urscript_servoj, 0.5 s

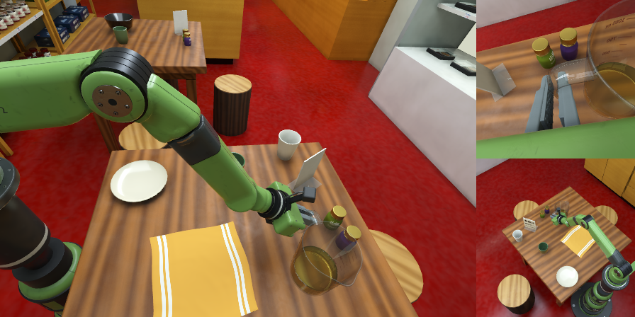R joints 5 73 75 -4 -28 -168, 679 -42 87, 82 1 -57, 3 -100 3, 10. Camera 409 -307 593, 16 68 -71, 99 -15 8
servoj([0.0895, 1.2812, 1.3122, -0.0753, -0.4842, -2.9248])
rq_move(231)

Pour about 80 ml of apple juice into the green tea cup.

servoj([0.0808, 1.1949, 1.3806, -0.0965, -0.4705, -2.8875])
rq_move(254)
